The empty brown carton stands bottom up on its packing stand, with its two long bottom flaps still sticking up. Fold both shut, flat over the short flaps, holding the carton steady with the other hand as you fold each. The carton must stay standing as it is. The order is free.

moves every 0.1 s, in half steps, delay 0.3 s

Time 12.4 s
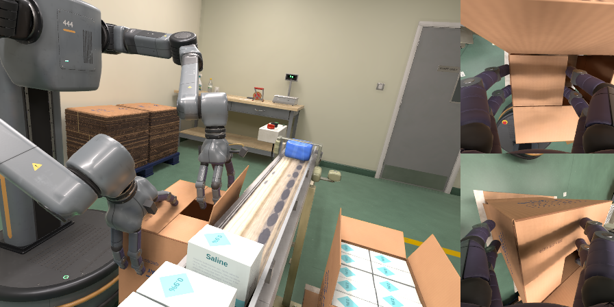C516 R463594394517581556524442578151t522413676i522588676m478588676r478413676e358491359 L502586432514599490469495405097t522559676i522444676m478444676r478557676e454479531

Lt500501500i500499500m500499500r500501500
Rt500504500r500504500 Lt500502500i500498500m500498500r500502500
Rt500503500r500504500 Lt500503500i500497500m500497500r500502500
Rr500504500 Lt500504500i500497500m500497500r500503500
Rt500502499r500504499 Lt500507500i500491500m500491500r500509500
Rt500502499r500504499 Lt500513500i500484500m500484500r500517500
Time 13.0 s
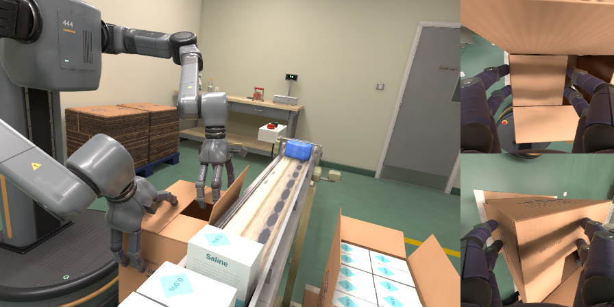C516 R463594394517582555524442578151t522418676i522588676m478588676r478419676e357491359 L502586432513599490469494405101t522561676i522442676m478442676r478559676e454479531

Rt500502500r500499500 Lt500520500i500478500m500478500r500522500
Rt500502500r500499500 Lt500516501i500480500m500480500r500518500
Lr500511500
Lt500504500
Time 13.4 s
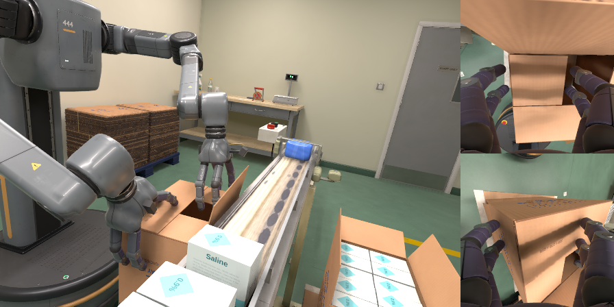C516 R463594394517582555524442578148t522421675i522588676m478589676r478422675e357491359 L501586432513599490469494405126t522573676i522429676m478429676r478572676e454479532

Rt500499501i500495502m500495502r500505501 Lt500503499r500501500
Rt500503502i500490503m500490503r500510502 Lt500501499
hold
Rm500491503r500509502 L498488502
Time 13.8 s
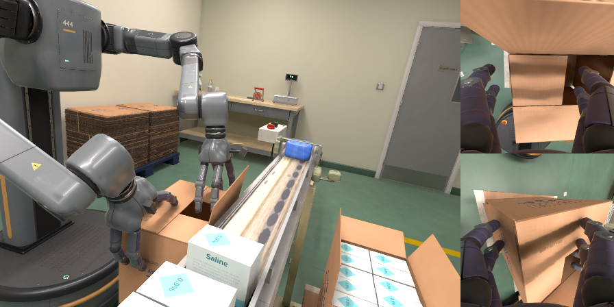C516 R463594394517582555524442578147t522422675i522588676m478588676r478421675e357491359 L501586432513599489469494405151t522587676i522412676m478412676r478587676e454479532

L496472502
L496446502
L496424502500502496500e505454516
L500410498499508490500e503442518
